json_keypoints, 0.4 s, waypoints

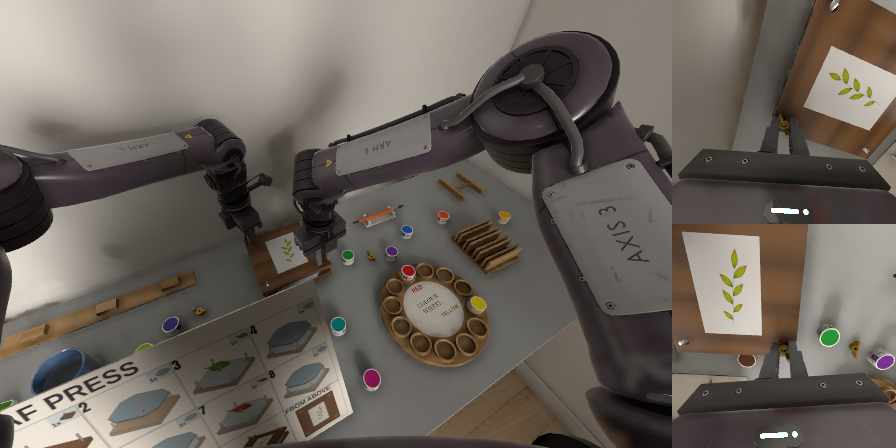R 509 9 71, 0 0 -100, 53 -85 0, 13. L 582 200 73, 0 0 -100, -77 -64 0, 13. Base. Camera 137 -3 601, 67 -4 -74, -6 -100 0
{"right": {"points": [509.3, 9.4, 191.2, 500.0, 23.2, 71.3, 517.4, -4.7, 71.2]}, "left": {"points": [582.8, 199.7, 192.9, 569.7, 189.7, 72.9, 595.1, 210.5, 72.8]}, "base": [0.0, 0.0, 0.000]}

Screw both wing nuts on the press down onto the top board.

{"right": {"points": [509.4, 8.7, 191.4, 512.1, 18.2, 71.4, 505.6, -0.7, 71.4]}, "left": {"points": [581.4, 198.0, 192.6, 572.1, 203.0, 72.7, 591.9, 199.1, 72.7]}}
